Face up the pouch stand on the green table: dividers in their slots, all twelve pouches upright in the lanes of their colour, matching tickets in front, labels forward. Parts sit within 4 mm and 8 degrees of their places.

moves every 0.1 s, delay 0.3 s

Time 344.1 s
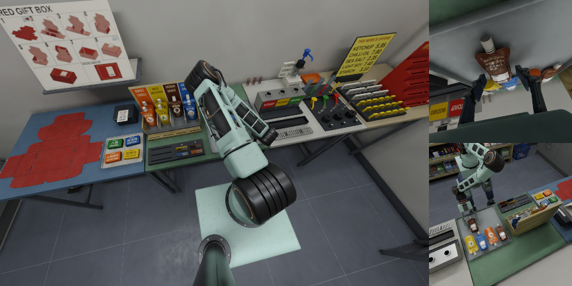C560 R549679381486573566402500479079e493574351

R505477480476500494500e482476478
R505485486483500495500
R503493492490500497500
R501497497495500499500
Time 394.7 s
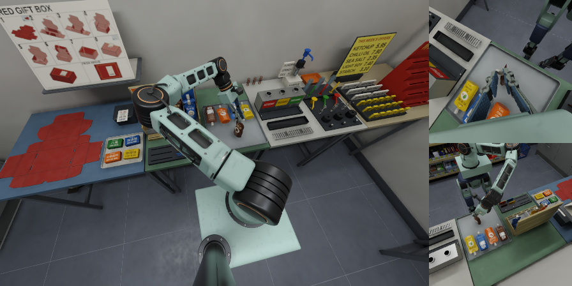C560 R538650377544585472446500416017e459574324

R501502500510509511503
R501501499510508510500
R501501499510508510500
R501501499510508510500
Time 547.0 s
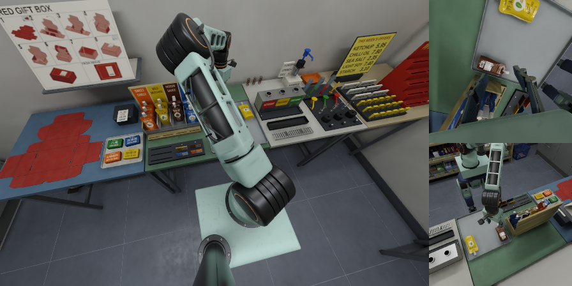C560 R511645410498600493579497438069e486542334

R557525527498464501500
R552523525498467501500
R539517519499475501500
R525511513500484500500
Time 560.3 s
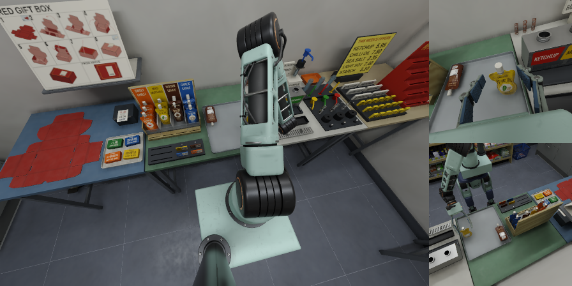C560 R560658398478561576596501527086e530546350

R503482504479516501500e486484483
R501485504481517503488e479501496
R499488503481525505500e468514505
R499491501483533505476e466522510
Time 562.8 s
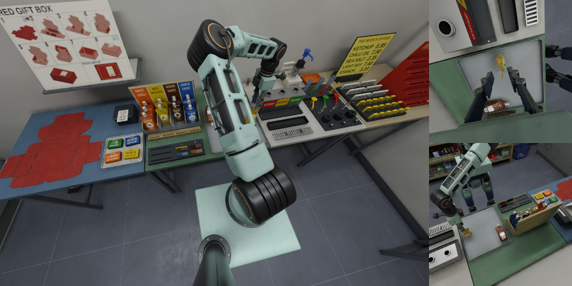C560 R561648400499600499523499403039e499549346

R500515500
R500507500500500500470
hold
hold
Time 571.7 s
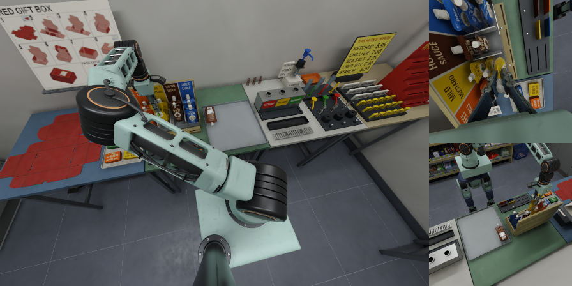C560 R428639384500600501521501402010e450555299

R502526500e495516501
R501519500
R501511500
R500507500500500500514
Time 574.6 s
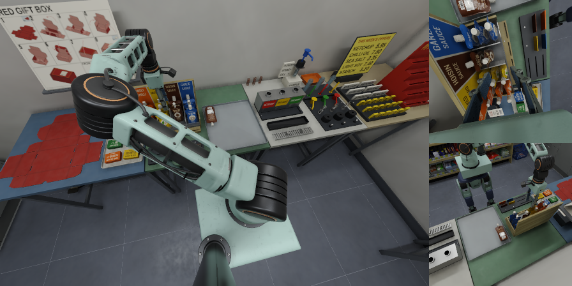C560 R441632387500600501521501402055e453549299

R491511496500509500500
R495515498500505500500
R499520500
R501528500
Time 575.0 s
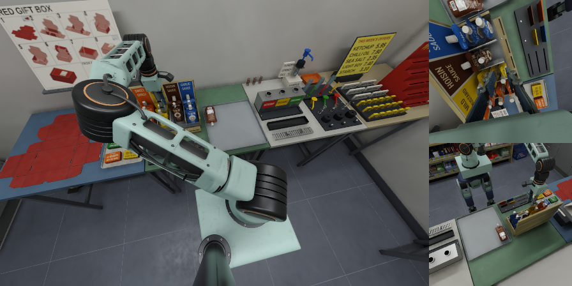C560 R437635385500600501510501400026e451552298

R500532500
R500533500
R499528500
R496518499
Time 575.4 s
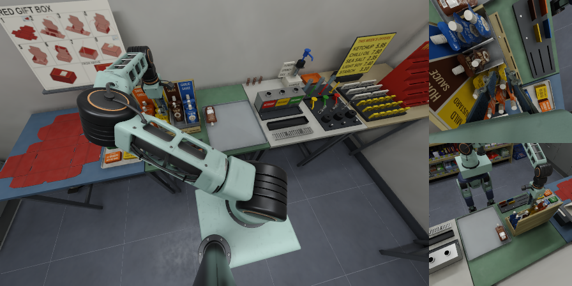C560 R437646385500600501507501400026e450556299

R492507499
R488502499
R486501499
R487501500
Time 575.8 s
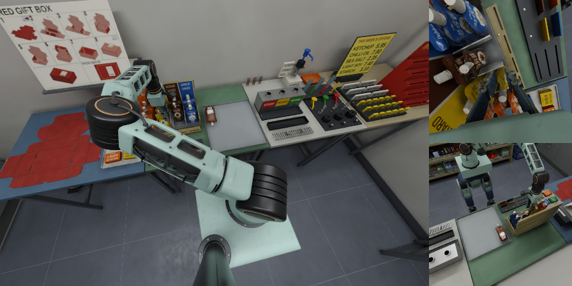C560 R435656385500600501507501400026e448562300

R490501500
R495501500
R498500500
hold
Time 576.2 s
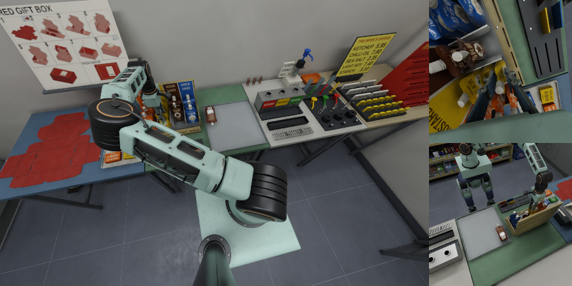C560 R430656385501600501507501400026e448564300

R500500500500500500484
hold
hold
hold
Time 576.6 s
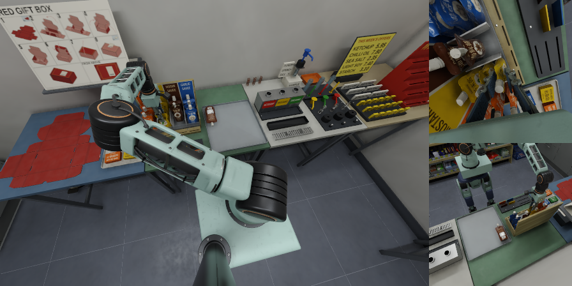C560 R429656385501600501507501400026e448564300

R500499500
R500497500
R500495500
R500495500500497500500
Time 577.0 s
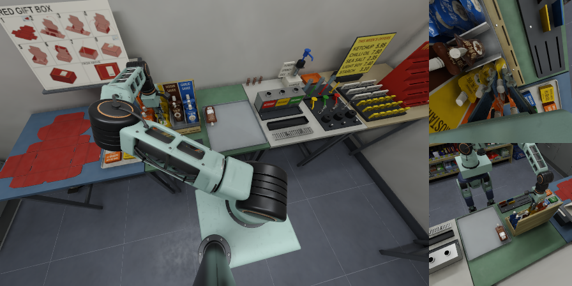C560 R429657385501600501507501400011e448565300

R500497500500495500500
R500498499500493500500
R501499499500492500500
R501501499500494500500
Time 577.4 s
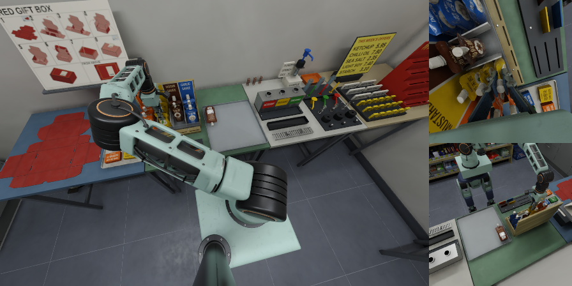C560 R429655385501600501510501401011e448564300

R501502500500496500500
R500503500500497500500
R500502500500499500514
R500501500
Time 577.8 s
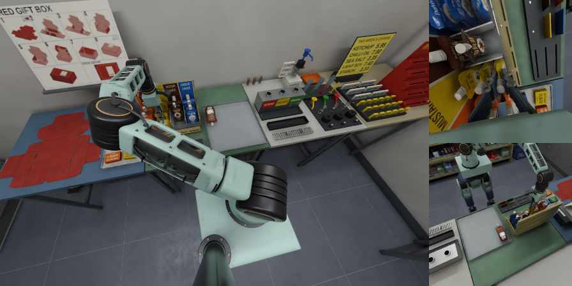C560 R429655384500600501519501402011e448563300

hold
hold
R501500500
R506500501
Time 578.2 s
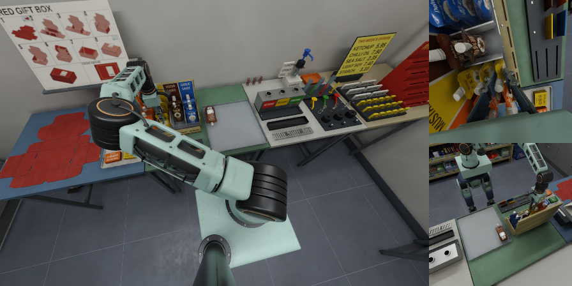C560 R429656384500600501521501402025e448563300

R513501503
R517501504e501499501
R517498503e501498501
R511486502e502492499
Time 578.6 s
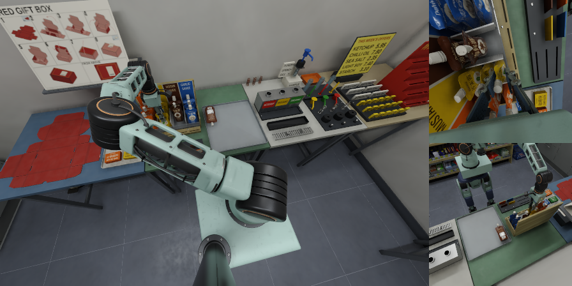C560 R431656385500600501521501402025e448563300

R504472501
R500461500
R500457500500500500516
R504462501
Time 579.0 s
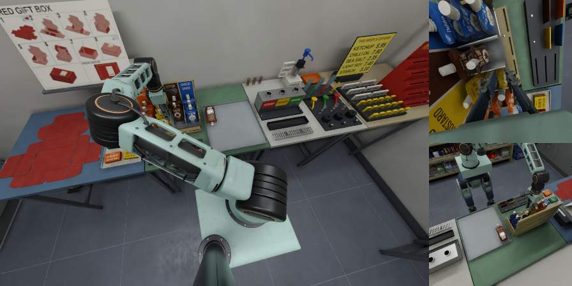C560 R437652386500600501521501402025e449561301

R508473501499500500529
R508483501
R506490502
R504495501
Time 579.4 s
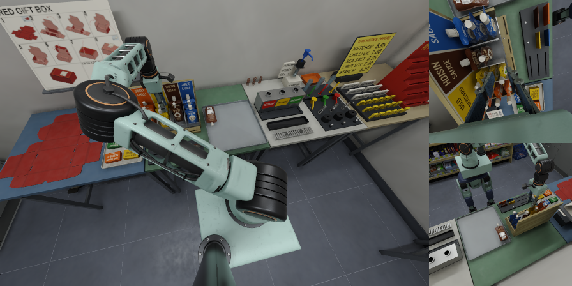C560 R438635386499600501521502402041e451552299

hold
hold
R500500500
hold
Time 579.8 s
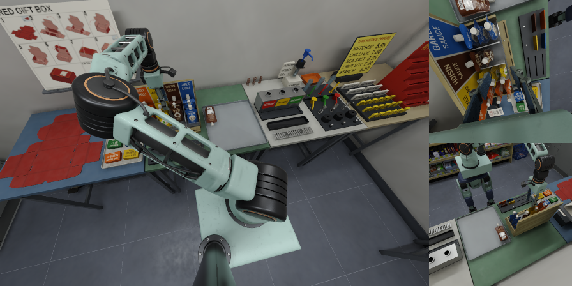C560 R440631386499600501521501402055e453549299

hold
R511503497501507501503
R525506494502517502507
R541509489503529504500
R555512485503539506505e498491480
R562513483503543506500e498494482
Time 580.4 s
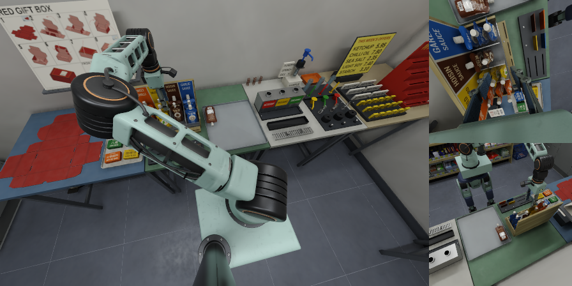C560 R443632386499600501517501401058e453549298

R562514485503544506505e499496488
R560517489503543506500e499500498
R555520497503540505503
R545527516502535504500
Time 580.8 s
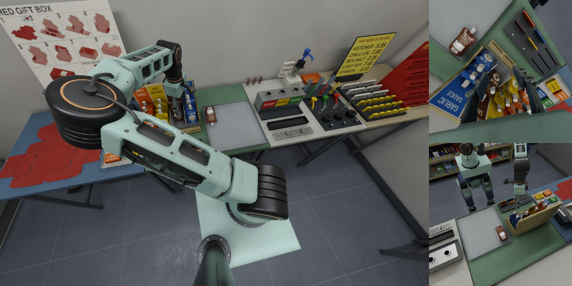C560 R464636380493599508463505407067e452545291

R534535533502530503500
R527539543502527503500
R523537543502524503505e507534543
R517529534502518502500e507529533
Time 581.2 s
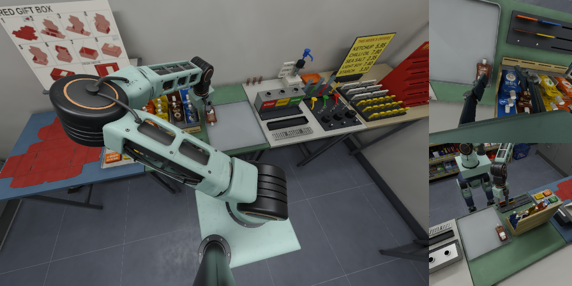C560 R488646380493598518416504446075e452547296

R510518521502511501500e506516519
R504509511502505501500e503509509
R501504506501502501500
hold
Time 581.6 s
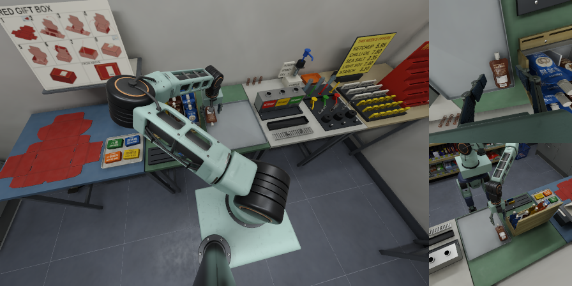C560 R499661397496597522402501479080e455560313

hold
hold
hold
R499506505506500501496
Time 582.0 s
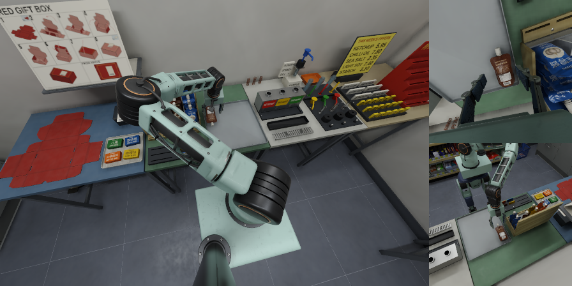C560 R500664400496597523401499485080e457562316

R497513509513499502488
R497521512519499503500e491516493
R498526515522500503500e488531493
R500527511516500502500e489534494
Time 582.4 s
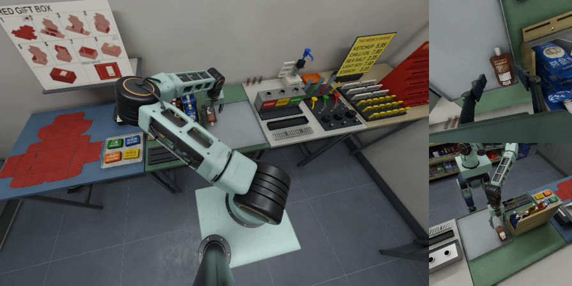C560 R500664401495596527401500485079e456563316

R501524504508500501500
R501520500
R500515498501500500500
R500510497
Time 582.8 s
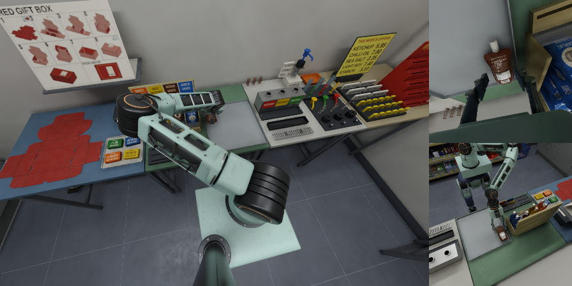C560 R499675407492586551401500484068e452573314

R500505498500500500490
hold
hold
R501501499
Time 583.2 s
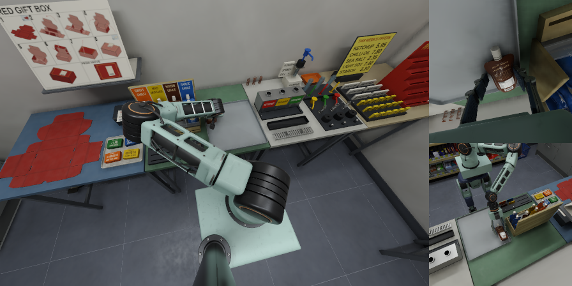C560 R499681406491584554401500484068e452579314

R501501499500500500490
R500500500
R500499500500500499490
R500498500500500499490
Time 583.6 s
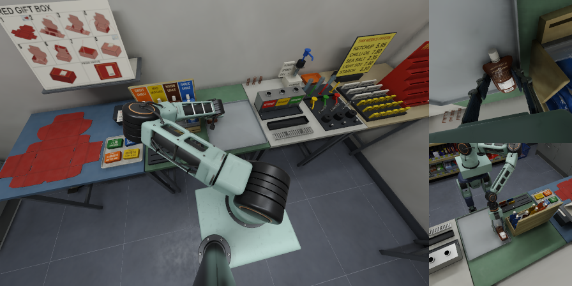C560 R499682406491584554401500484058e452579314

hold
R501499501500500500496
R501499501499500500500e501501502
R500497501495500499500e503492504
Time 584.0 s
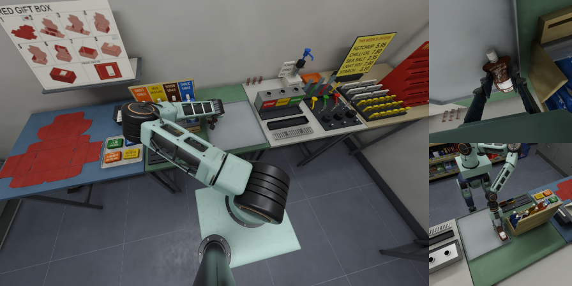C560 R499681406491584554401500483040e451579314

R499494502490500498500
R498489504483500498500e513479516
R500485501477500497500e516483520
R504485488476500495500
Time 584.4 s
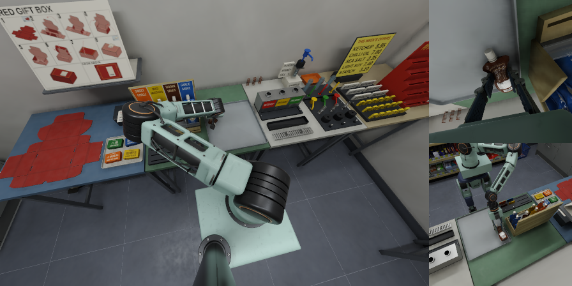C560 R499681406492586551401500483037e452578315

R508485472479500495500
R510488459483500497500
R510491453485500498500
R510493450487500498500e495491489
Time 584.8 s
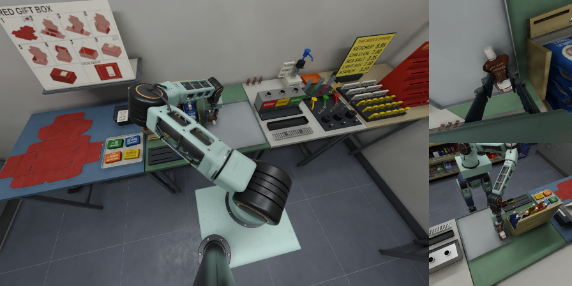C560 R499676404496597523401500484037e458570322

R510494450488500498500e493494487
R510494448488499498500e493494487
R510494450489499498500e495494489
R510495451488500498500e496495491
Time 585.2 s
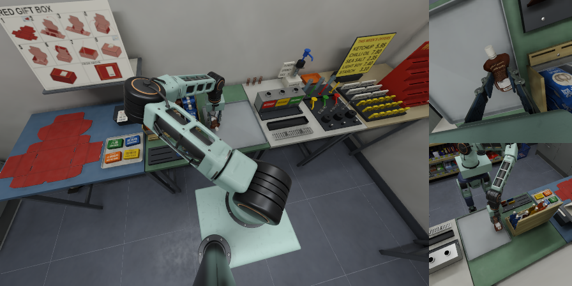C560 R503671385500600500401500484036e457565319

R510495451485500498500e498498495
R508494461482500497500e501505504
R506493473479500497500
R503494491476500496500
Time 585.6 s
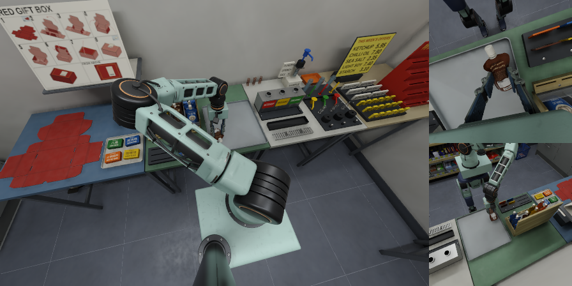C560 R508669363503599483401500484036e455562314

R500496507473500496500
R498498517472500496500
R497500521473500496500
R496503520475500496500
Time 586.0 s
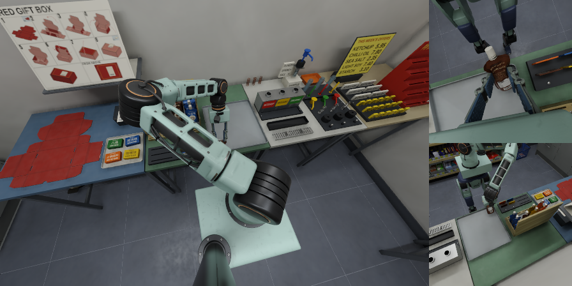C560 R510665351507589455401500484036e457566319

R497505517479501497500
R498505510486501499500
R499503505493500500500e520511513
R499502502e510500507
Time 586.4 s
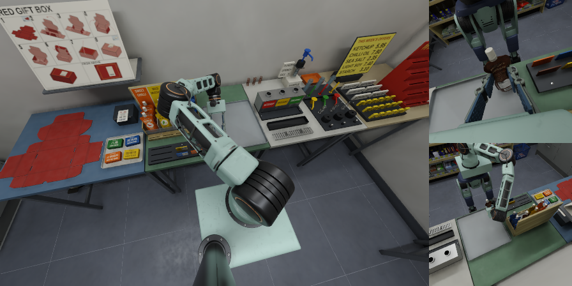C560 R509665360513562423401500483036e472584339

hold
hold
hold
hold
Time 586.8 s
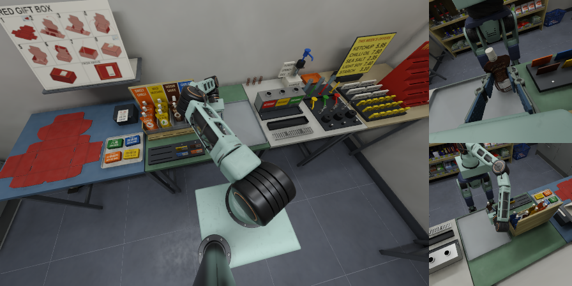C560 R509666363514550415401500484036e482591346

hold
R500500500500500500505
hold
hold
hold
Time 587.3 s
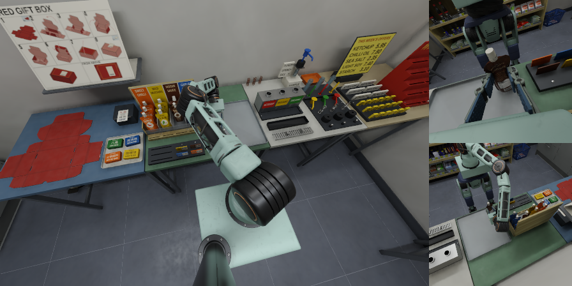C560 R509667363514551415401500484036e482591346

hold
R500501499
hold
hold
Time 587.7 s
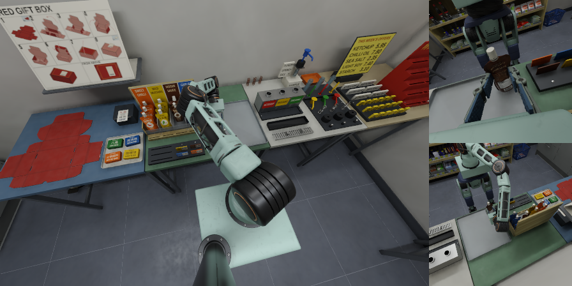C560 R509667363514551415401500484042e482591346

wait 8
R500500500500500500503
hold
R500500500500500500506
hold
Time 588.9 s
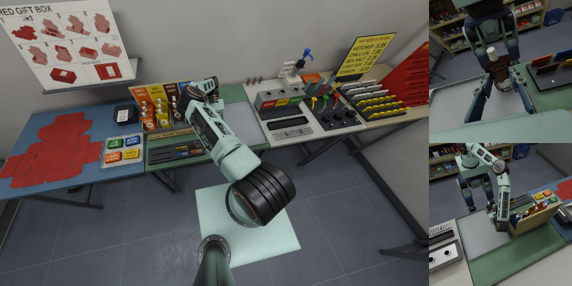C560 R509667363514551415401500484042e482591346

R500501500
hold
hold
hold
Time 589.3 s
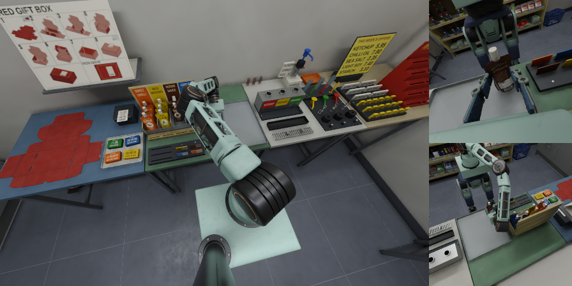C560 R509667363514551415401500484048e482591346

hold
hold
hold
hold
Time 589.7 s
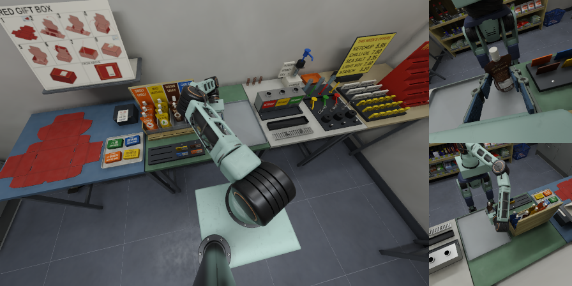C560 R509667363514551415401500484048e482591346

R500501500500500500503
R500501500500500500508
R500502500
R500502500500500500503
R500502500
R500502500
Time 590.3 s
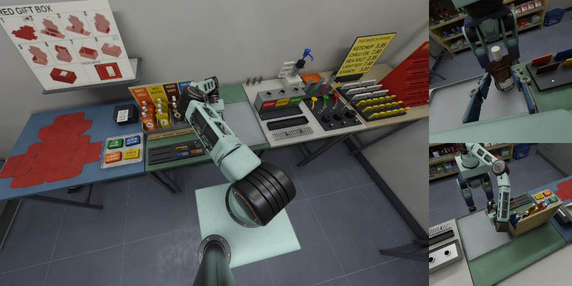C560 R509667363514551415401500484056e482592346

hold
hold
hold
hold
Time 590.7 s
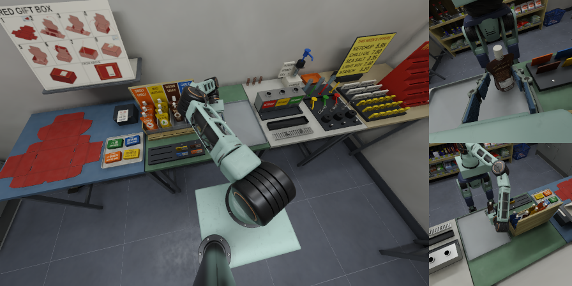C560 R509668363514551415401500484059e482592346

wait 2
R500499501
hold
R500499501
R500499502
R500499502500500500504
hold
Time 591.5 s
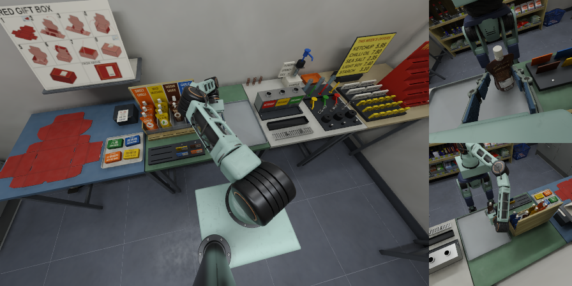C560 R509668363514551415401500484059e483592346

R499499501
Re502496501
hold
hold
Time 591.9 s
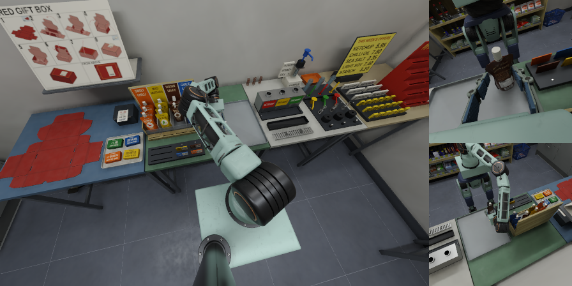C560 R509667364514551415401500484063e483592346

R500500500
hold
hold
R500500500500500500503
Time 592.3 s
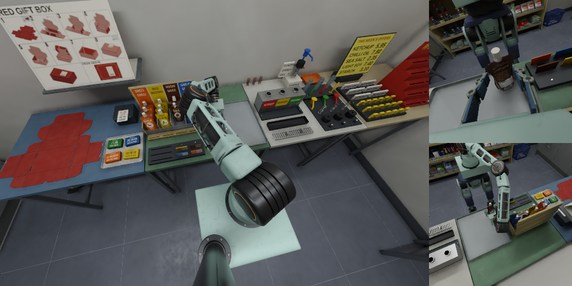C560 R508667364514551415401500484063e484591347

hold
R500500501500500500505
hold
R500499500500500500503
R500499500
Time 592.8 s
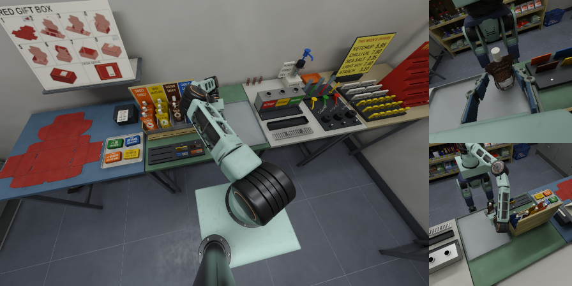C560 R508667364514551415401500484066e484591347

R499500501500500500507
hold
R499500500500500500507
R499500499
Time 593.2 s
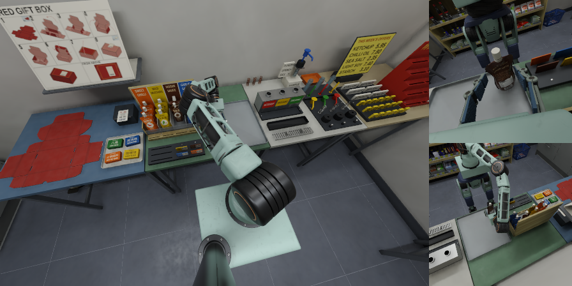C560 R508667364514551415401500484073e484591347

hold
hold
hold
hold
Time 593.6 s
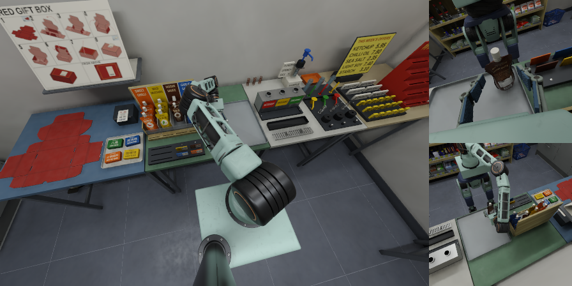C560 R508667364514551415401500484086e484591347

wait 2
R500493499507500501500
R500484498515499503500
R499474496523497505500
R500469496527496506500e464428457
R500466495529490509500e470424448
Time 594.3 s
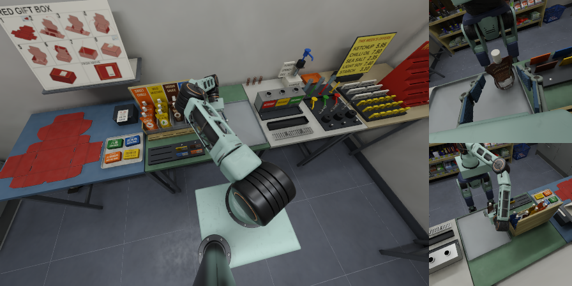C560 R508665364513557419401500484086e481588345

R501467495528482512500e480427443
R500470496524473514500e492432444
R500475496519465515486
R501483498514460513500
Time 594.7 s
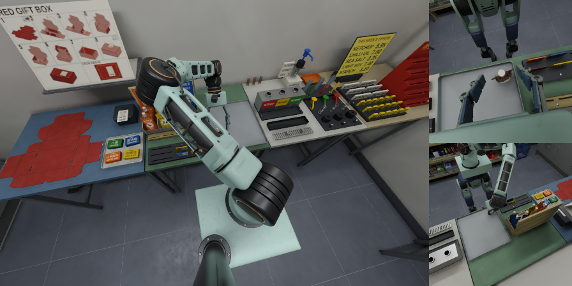C560 R508652362511586450404495472086e467559328

R501489498509456511473
R500493499506453508500
R500495499505451507481
R500496499505452507500
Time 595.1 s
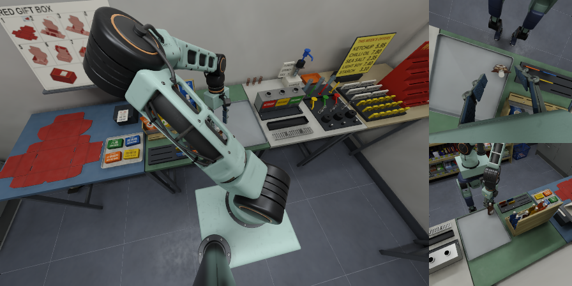C560 R508643360508598481435490425071e468532307

R500496499505453507487
R500497499505460506500
R500498499503473504500
R500498500501485502500
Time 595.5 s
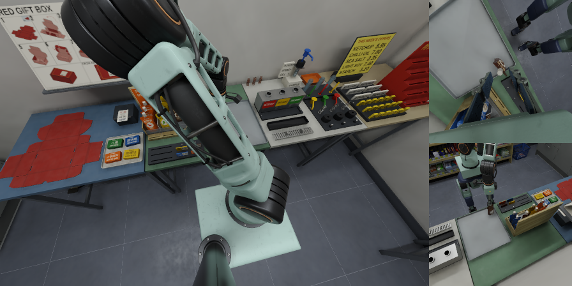C560 R508641359504600494503494400044e480518300

R500499500501493500500
R500500500500498500500
hold
R500500500500500500500
